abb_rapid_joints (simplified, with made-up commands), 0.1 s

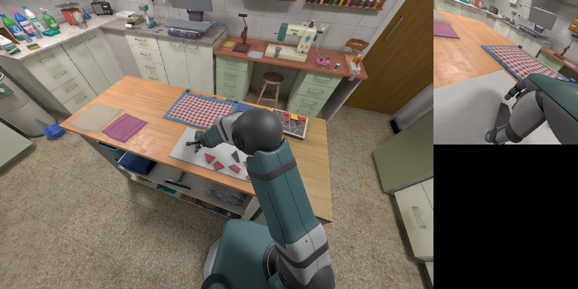R joints -47 43 104 -8 29, 462 481 35, -12 31 -94, 91 41 2, 45, tips 15 5 125, 15 87 125, 6 43 74. Torso joints 670. Base. Head 19 53. Camera 9 197 734, 57 20 -80, 33 -94 0
MoveAbsJ [-47.4,42.6,103.5,-8.1,29.2], v10, fine, tool0;
g_MoveTo 44.9;
Set_thumb [15.2,5.3,124.5];
Set_index [15.3,87.2,125.4];
Set_middle [6.4,43.2,74.3];
Set_torso [670.1];
Set_base [0.0,0.0,0.0];
Set_head [19.3,53.1];

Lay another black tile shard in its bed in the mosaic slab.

MoveAbsJ [-47.3,43.9,103.3,-9.3,29.1], v100, fine, tool0;
g_MoveTo 39.1;
Set_thumb [15.2,9.3,124.5];
Set_index [15.3,82.2,125.4];
Set_middle [6.4,43.2,74.9];
Set_base [-0.1,0.0,0.0];
